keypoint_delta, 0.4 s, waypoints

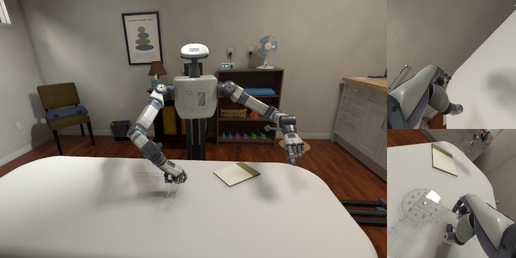R -107 608 812, 0 100 0, 100 0 -7, 21, tips 17 22 107, 17 70 108, 6 45 65, -10 42 58, -22 41 52. L 438 498 804, 3 90 -44, 26 42 87, 51, tips 15 -2 124, 15 -92 125, 6 -43 74, -10 -41 66, -21 -39 59. Base. Camera 649, -1 37 93, 100 4 0

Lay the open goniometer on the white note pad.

R500466499515501500485501502t500504498i500495499m500500499r500500498l500500499 L500500500501502504499498496i500500500r500500500l500500500
